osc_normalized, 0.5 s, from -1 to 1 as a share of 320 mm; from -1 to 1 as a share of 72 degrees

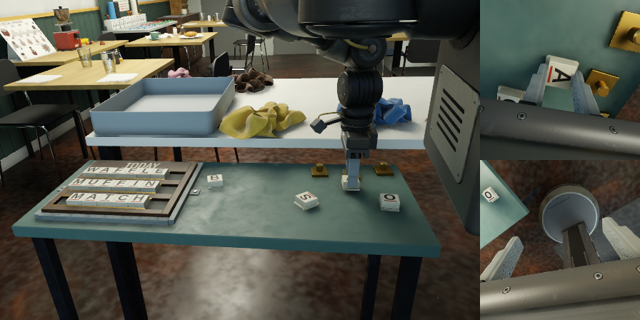R 322 -78 330, 0 0 -100, -26 -96 0, 110. L 496 230 30, 0 0 -100, 99 10 0, 33. Base. Camera -294 274 437, 87 24 -42, 25 -97 -5

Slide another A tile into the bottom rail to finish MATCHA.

[0.000, 0.000, 0.000, 0.000, 0.000, 0.000, -1.00, -0.099, 0.231, 0.105, 0.003, -0.017, 0.000, 0.99, 0.000, 0.000, 0.000]
